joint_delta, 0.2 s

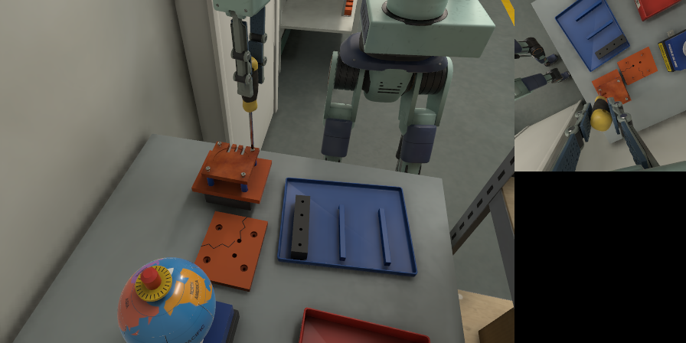R joints 83 39 62 94 -37 69 -86, 415 -333 268, 1 -1 -100, 96 -30 1, 32. Torso joints 397. Base. Camera 902 -241 589, -65 -12 -75, -14 99 -3

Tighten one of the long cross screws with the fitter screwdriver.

R483490470500516488603491 B500500500
